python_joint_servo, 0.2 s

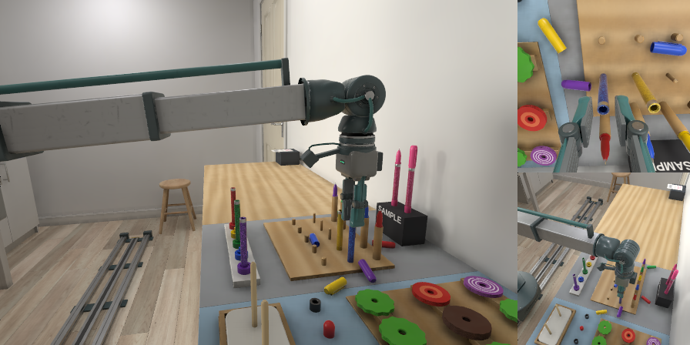R joints 6 94 227 233 0 -94 -7, 963 -96 927, 0 0 -100, -2 100 0, 24. Torso joints 596. Base. Camera 701 -599 1141, 15 96 -22, 99 -15 -2
arm.servo_j([0.105, 1.646, 0.227, 0.233, 0.002, -1.643, -0.128])
arm.gripper.move(0.024)
torso.move(0.596)
base.move(0.000, 0.000, 0.000)

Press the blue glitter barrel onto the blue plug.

arm.servo_j([0.105, 1.623, 0.226, 0.232, 0.002, -1.619, -0.128])
